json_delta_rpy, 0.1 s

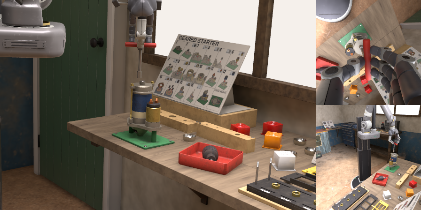R 424 247 1161, 2 25 -97, 10 96 25, 10, tips 0 -19 176, 30 11 176, 0 14 178, -30 16 177. Base. Camera 200 -1597 1382, 15 96 -23, 99 -15 5

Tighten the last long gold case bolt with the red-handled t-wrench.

{"arm": {"position": {"x": -3.4, "y": -2.0, "z": 0.0}, "rotation": {"roll": 0.0, "pitch": 0.0, "yaw": 9.9}, "grip": 0.00}}
